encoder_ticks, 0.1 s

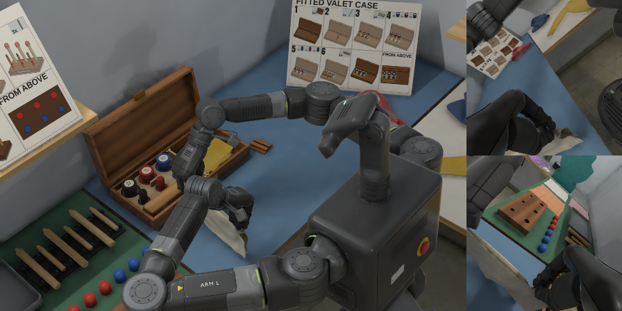R joints 93 10 -82 69 105 -65 -35, 526 91 128, 0 0 -100, 0 100 0, 0, tips 14 35 125, 25 45 124, 6 48 125, -10 43 56, -22 41 51. L joints 93 54 -83 126 103 -60 -20, 346 94 128, 0 0 -100, 0 100 0, 0, tips 16 -37 125, 26 -48 125, 7 -48 126, -10 -43 56, -22 -42 51. Torso joints 231. Base. Camera -484 926 1496, 51 -51 -69, -73 -68 -5
3104,2162,1120,2831,3241,1308,1648,0,14,35,125,25,45,124,6,48,125,-10,43,56,-22,41,51,3102,2663,1108,3486,3222,1365,1817,0,16,-37,125,26,-48,125,7,-48,126,-10,-43,56,-22,-42,51,231,0,0,2048

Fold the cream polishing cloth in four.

3092,2189,1116,2851,3241,1314,1637,0,18,66,111,18,33,118,4,35,118,-10,42,56,-21,41,51,3093,2634,1097,3484,3190,1380,1845,0,19,-67,111,19,-36,120,4,-33,117,-11,-43,55,-22,-42,51,231,0,0,2048
